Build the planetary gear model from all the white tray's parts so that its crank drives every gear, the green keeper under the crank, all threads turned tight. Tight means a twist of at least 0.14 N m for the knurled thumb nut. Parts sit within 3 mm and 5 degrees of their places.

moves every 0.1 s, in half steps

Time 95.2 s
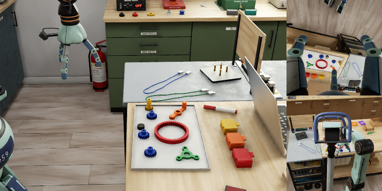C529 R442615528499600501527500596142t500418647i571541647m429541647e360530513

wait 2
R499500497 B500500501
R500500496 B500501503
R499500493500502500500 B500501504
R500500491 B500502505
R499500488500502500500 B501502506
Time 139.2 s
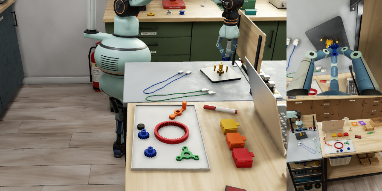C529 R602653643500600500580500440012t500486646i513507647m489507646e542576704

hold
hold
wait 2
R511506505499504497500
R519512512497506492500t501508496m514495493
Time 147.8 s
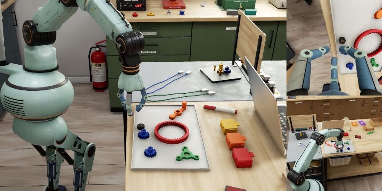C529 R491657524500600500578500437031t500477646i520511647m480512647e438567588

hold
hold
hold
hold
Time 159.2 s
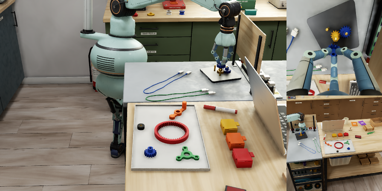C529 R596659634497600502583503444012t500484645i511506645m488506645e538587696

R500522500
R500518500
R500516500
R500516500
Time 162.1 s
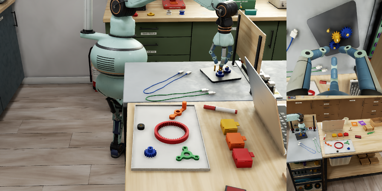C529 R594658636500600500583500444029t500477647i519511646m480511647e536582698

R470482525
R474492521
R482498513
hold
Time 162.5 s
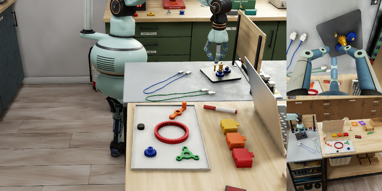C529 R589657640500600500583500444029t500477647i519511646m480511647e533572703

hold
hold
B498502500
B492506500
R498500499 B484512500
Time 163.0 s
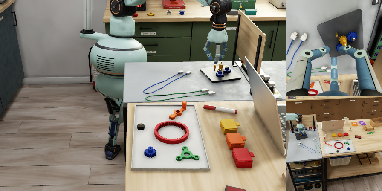C529 R588657639500600500583500444029t500477647i519511646m480511647e531572702

B476518500
B470524501
B464529501
B460532501
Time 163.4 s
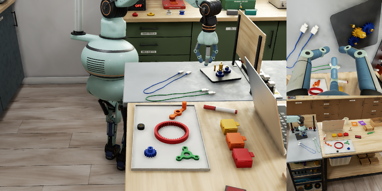C529 R574657632500600500583500445029t500477647i519511646m480511647e517572695

B457534500
B456534500
B456534501
B458532501
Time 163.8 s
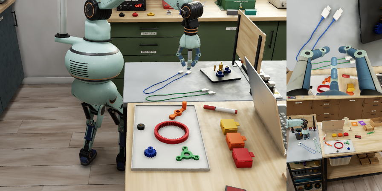C529 R552657622500600500583500445029t500477647i519511646m480511647e495572684

B462530501
B467526500
B474521500
B481515500
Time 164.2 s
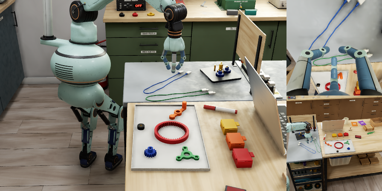C529 R535657613500600500583500445029t500477647i519511646m480511647e479572676

B489509501
B495503500
B494499500
B487497500
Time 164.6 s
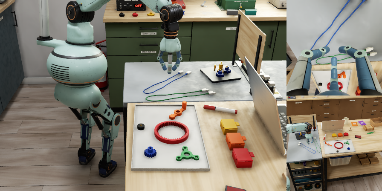C529 R532657612500600500583500445029t500477647i519511646m480511647e475572674

B478496500
R496502494500500500500 B469494500
B461493500
B453491501
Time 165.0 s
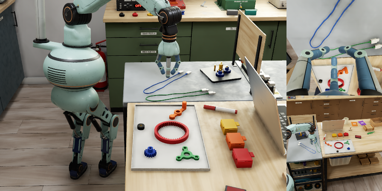C529 R529657601500600500583500445029t500477647i519511646m480511647e472572662

B447490501
B442489500
B439489500
B436488501
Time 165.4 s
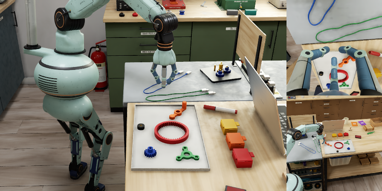C529 R522657575500600500583500445029t500477647i519511646m480511647e466572637

B433487501
B431487500
B432487500
B433487501
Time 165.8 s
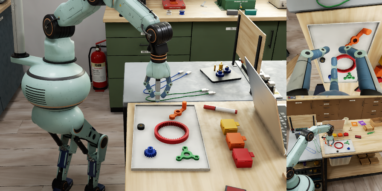C529 R515657545500600500584500445029t500477647i519511646m480511647e458572608

B434487501
B437488500
B442489500
B447490501
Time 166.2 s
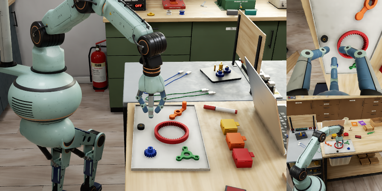C529 R508657518500600500584500445029t500477647i519511646m480511647e451572581

B453491501
B460492500
B468494500
B475496500
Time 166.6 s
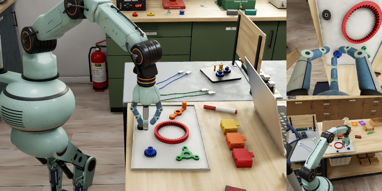C529 R504657500500600500584500445029t500477647i519511646m480511647e447572563

B484497500
B492498500
hold
hold
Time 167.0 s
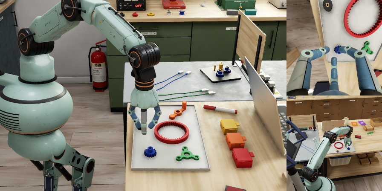C529 R502657496500600500584500445029t500477647i519511646m480511647e446572559

hold
hold
hold
hold
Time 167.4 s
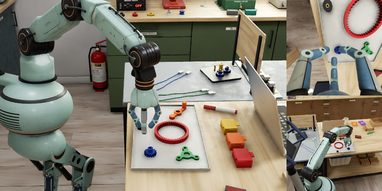C529 R503657496500600500584500445029t500477647i519511646m480511647e446572559

hold
R505502489
R512504477
R516506468500502500500
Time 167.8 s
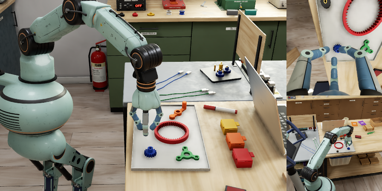C529 R504657493500600500584500445029t500477647i519511646m480511647e447575557

R520506465
R516506472
R511506479
R505502489
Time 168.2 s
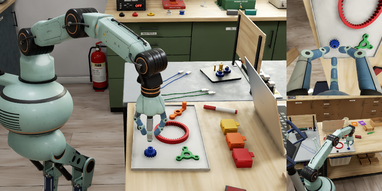C529 R507658488500600500583500445029t500477647i519511646m480511647e449585551

hold
hold
hold
hold
R501518498
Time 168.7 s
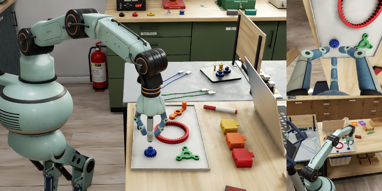C529 R507658488500600500583500445029t500477647i519511646m480511647e449586551

R501536498
R501548498
R500550500
R500544500
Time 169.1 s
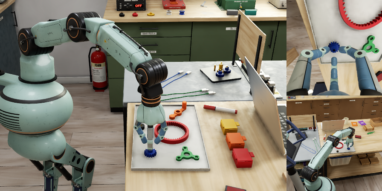C529 R507666487500600500583500445029t500477647i519511646m480511647e450589550

R500530500
R500514500
R500504500
hold
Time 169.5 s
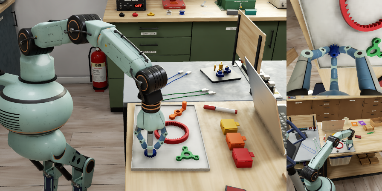C529 R507672487500600500583500445029t500477647i519511646m480511647e450590550

hold
Rt500505500i497498501m505498500
hold
Rt500505500i496498500m505497500
Rt500505500i495497500m505497500
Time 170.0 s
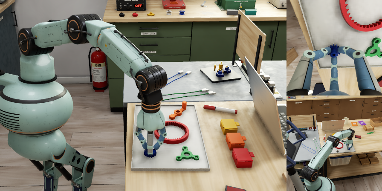C529 R507672487500600500583500445021t500482647i517510647m484509647e450590550

Rt500505500i499500500m505497500
Rt500501500i498499499m502499499
Rt500504498i492496496m507496496
Rt500508495i489493494m511493493
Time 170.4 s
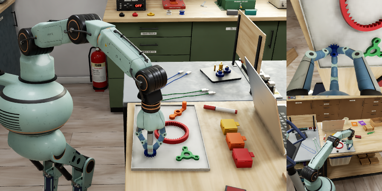C529 R507672487500600500583500445016t500484647i514508646m487508647e450590550

Rt500505497i494497497m506495496
Rt500505497i494497497m506496497
Rt500506497i493496496m507496496
Rt500507497i492495496m508495496
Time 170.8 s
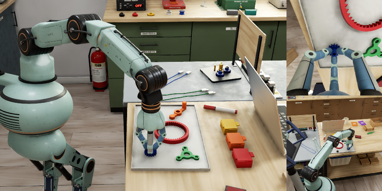C529 R507672487500600500583500445013t500485646i513507645m488507646e450590550

hold
R500498500
R500486500
R500470500500502500500
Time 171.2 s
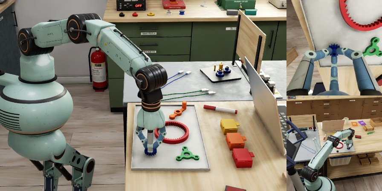C529 R507671487500600500583500445013t500485646i512507645m488507646e450590550

R498454499
R498444499500504500500
R500444500500506500500
R502450501500506500500
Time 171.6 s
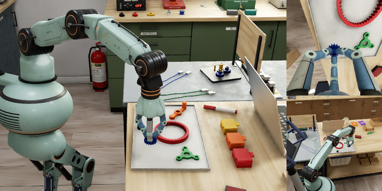C529 R507658487500600500581500442013t500485646i512507645m488507646e449586551

R500462500500506500500
R499476502502506501500
R500486500
R500496500
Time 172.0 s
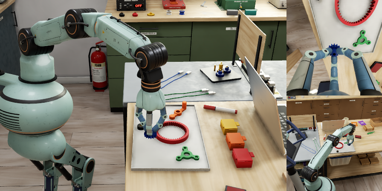C529 R507654487500600500579500439013t500485646i512507645m488507646e448585551

hold
hold
B501500500
Ri493494496m507495496 B505501500
B513503500
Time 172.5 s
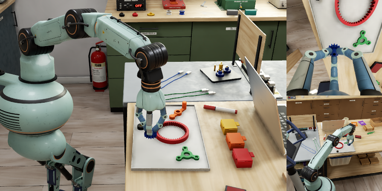C529 R507654488500600500579500439013t500485646i512507645m488507646e448585552

B523506500
B532509500
B541511501
B547512501
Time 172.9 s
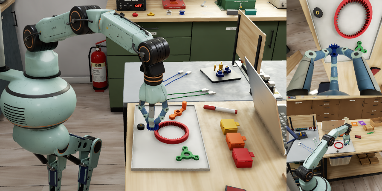C529 R510654501500600500579500439013t500485646i513507645m488506646e451586565

B554514500
B559515500
B562516501
B565517501
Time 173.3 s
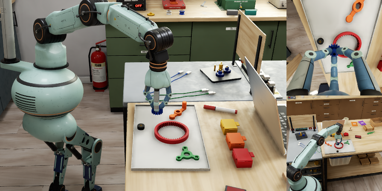C529 R515654527500600500580500439013t500485646i513507645m488506646e456585591

B567517500
B567517500
B565517501
B562516501
